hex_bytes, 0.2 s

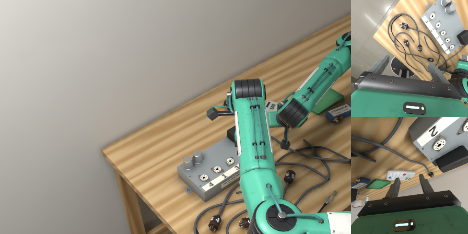R 237 1159 1255, -10 76 64, -99 -8 -6, 54. L 102 968 937, 0 100 0, 30 0 95, 110. Camera 1262, -7 66 75, 100 10 0

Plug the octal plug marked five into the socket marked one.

9C27726B08FB85F8EB831800800800800800800000
